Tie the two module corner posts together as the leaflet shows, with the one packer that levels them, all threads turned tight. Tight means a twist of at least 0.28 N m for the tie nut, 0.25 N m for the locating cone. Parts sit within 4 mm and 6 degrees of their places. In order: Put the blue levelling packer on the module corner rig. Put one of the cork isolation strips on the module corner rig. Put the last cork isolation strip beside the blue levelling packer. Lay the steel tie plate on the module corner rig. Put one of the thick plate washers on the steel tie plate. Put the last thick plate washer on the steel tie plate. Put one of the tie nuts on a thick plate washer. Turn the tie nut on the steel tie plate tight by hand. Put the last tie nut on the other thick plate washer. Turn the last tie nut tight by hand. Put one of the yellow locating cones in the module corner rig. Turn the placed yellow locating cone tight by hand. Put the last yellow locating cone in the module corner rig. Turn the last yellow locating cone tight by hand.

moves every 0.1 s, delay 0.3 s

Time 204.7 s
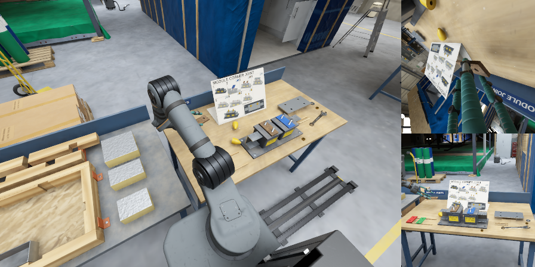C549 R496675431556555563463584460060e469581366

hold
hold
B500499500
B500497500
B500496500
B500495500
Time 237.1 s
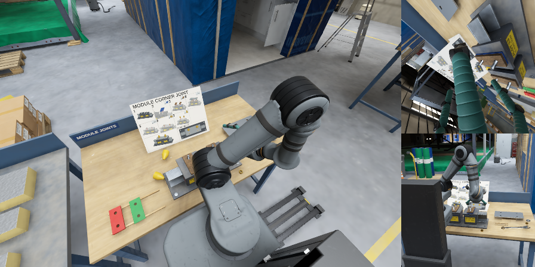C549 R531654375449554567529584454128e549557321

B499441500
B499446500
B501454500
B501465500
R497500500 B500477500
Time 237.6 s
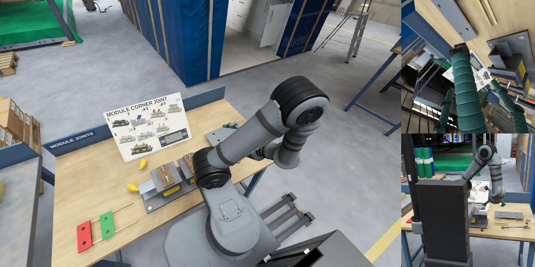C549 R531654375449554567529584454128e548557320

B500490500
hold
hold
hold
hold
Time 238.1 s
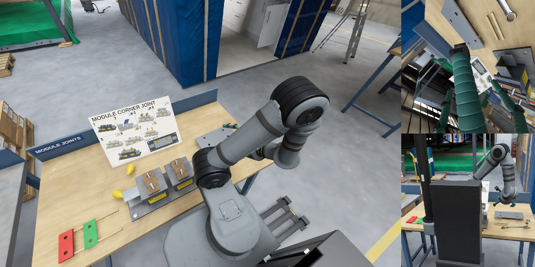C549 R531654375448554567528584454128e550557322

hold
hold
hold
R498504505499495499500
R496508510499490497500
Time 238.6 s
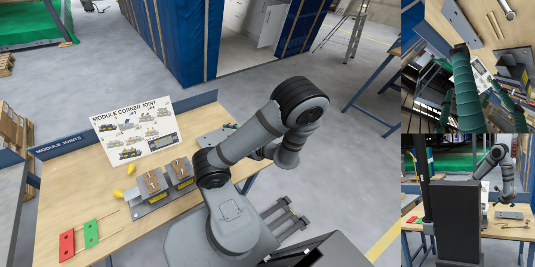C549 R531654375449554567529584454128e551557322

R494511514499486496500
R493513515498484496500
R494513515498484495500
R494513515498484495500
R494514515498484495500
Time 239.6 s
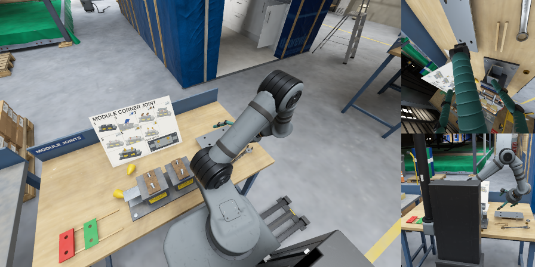C549 R525665388432565533559576471128e551565344

R495514516500485493500
R495514516500485493500
R495515516500485492500
R495516516500485492500
R494515516501485492500
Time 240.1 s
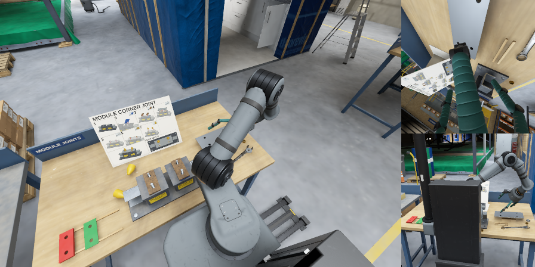C549 R522674397434575508575566492128e546573361

R495515517501485491500
R495516517502486491500
R495517516502486491500
R495517516502486491500
R496516516503486492500
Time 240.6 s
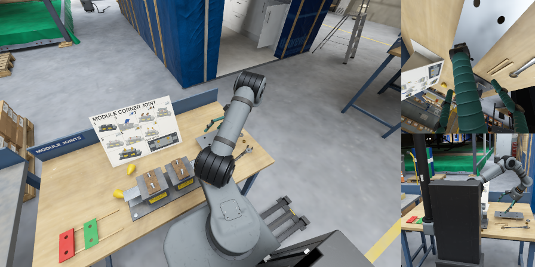C549 R519683406447584491583554516128e539581373

R497515513503488493500
R498514510503490493500
R498512506503493495500
R499510502502496497500
R500506500501498498500
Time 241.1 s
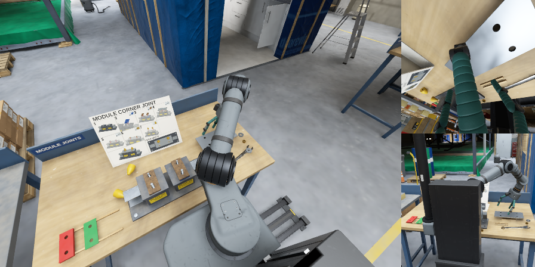C549 R517691413462591483583542537128e532588379

hold
R500500500
hold
R500501500
R499505499
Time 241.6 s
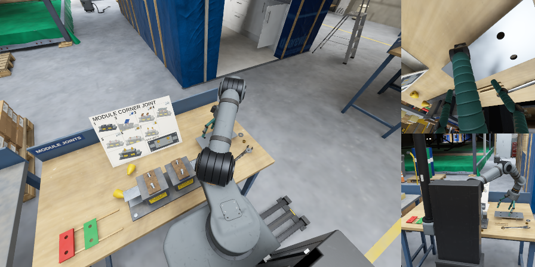C549 R517695414467593483582537543128e529590381

R498510498
R499510498
R500509500
R501508500
R501507500
R501509500
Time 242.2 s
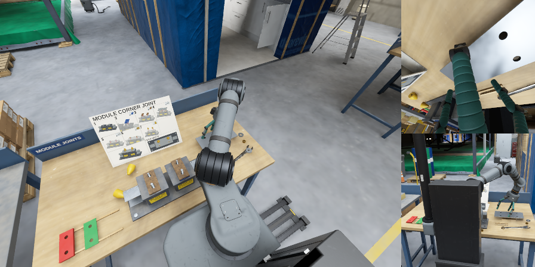C549 R516698413467593482582537543128e529592382

R500511500
R500513500502500496500
R500515500504500491500
R500515500505500489500
R501515500505500490500e479499491
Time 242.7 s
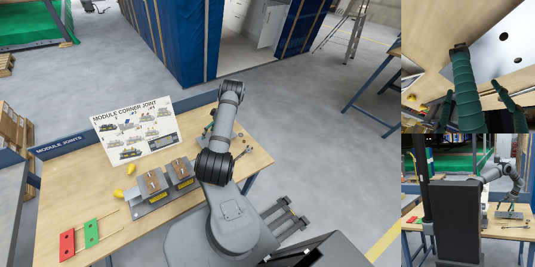C549 R516700414469594484583535543128e526592382

R501515500505500490500e479499491
R501514500504500491500e484501496
R501512501501499496500e493503499
R501510501499499500500
hold
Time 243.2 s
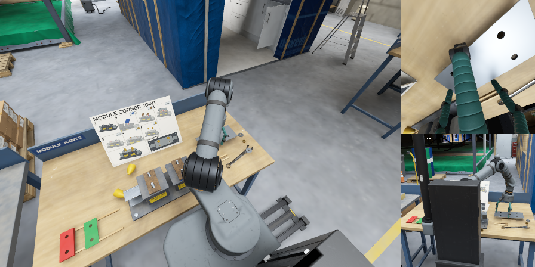C549 R516702414490599496588511546128e515587377

hold
R502509500494499509500
R502507500491499516500
R502506501488499518500
R501506501489500515500
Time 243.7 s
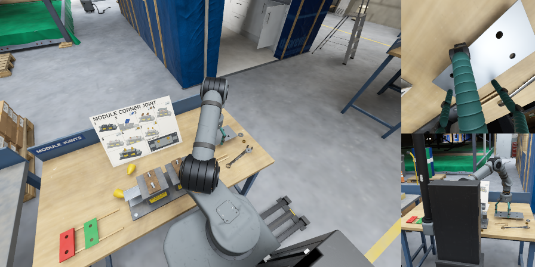C549 R516703414496600499589505546128e512586376

R501510500496500504500
R500514500503500491500
R500516500506500485500
R500515500506500486500
R500513500502500493500
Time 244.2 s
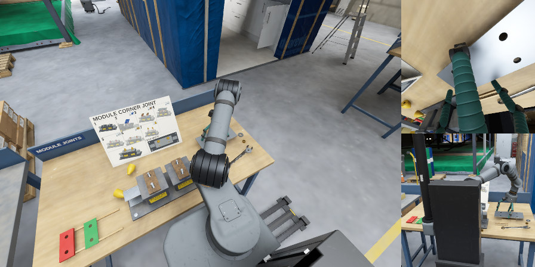C549 R515701414475596488585528545128e523591381

hold
hold
R500505500497499502487
R500502500
hold
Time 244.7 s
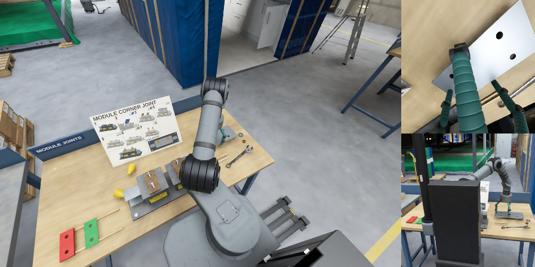C549 R516703414495600499589505546128e512586376

R500502500
hold
hold
R500502500
hold
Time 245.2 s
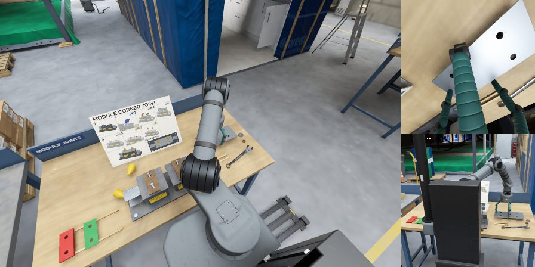C549 R516703414493600498588507546128e513586376

hold
hold
hold
hold
hold
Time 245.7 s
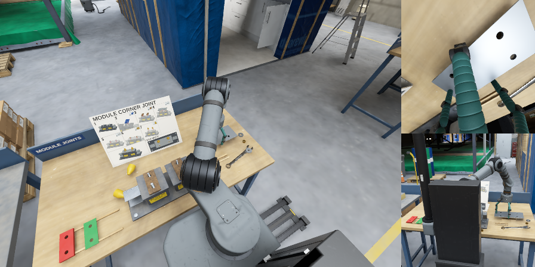C549 R516703414493600498588507546128e513586376

hold
hold
R498487499
R496471496
R490457490
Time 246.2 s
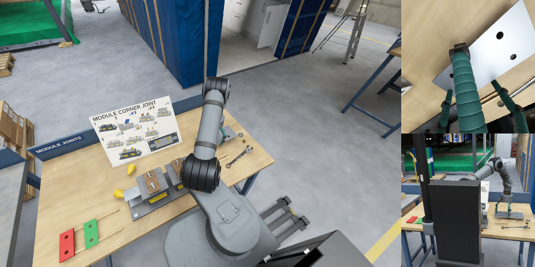C549 R516703414493600498588507546128e513586376

R483451478
R475455469502500498500
R473460468
R471465467
R472467466
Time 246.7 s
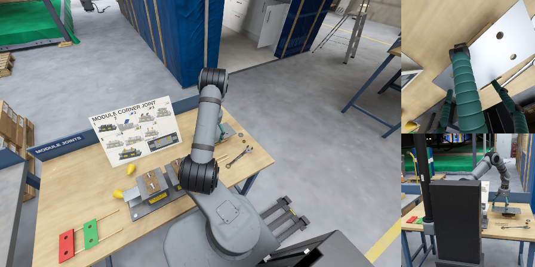C549 R510687406492600497588508546128e509574368

R470468463
R469470463
R468472462
R469474462
R469475462
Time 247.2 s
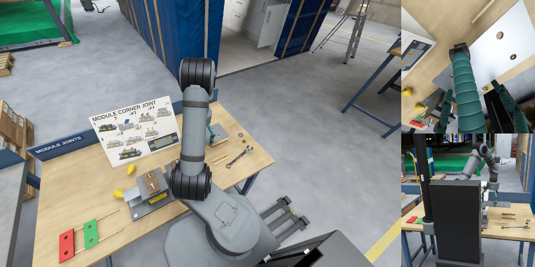C549 R494671387493600497588508546128e497557349

R468476461e480486453
R467478460501500500500e481488452
R466480460e483489453
R467483460
R467486460
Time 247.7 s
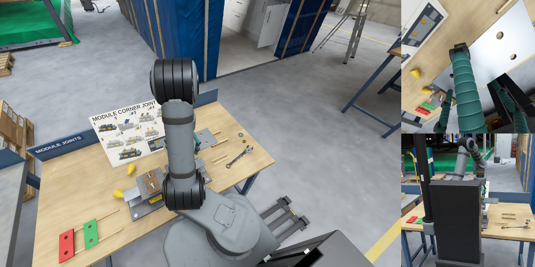C549 R476660367493600497588508546128e486547326

R467490460
R468495461
R473504467
R480511475
R490514487500499500500
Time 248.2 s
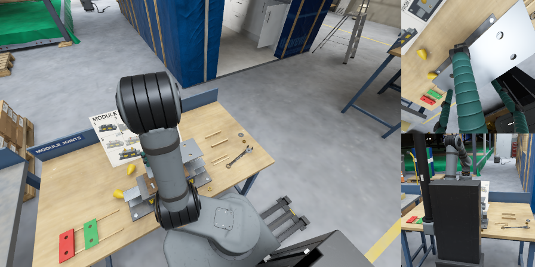C549 R458655345492600497589508546128e478543305

R498512495
R502505500
hold
hold
hold
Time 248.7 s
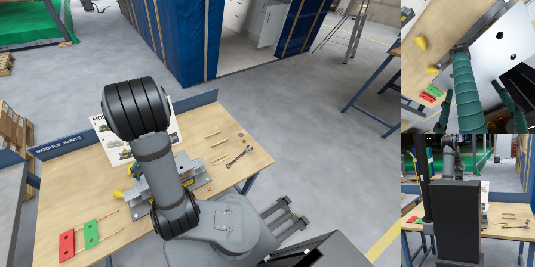C549 R450664336491599496588510547128e473545302

hold
hold
R502495500501500498500
hold
hold
hold
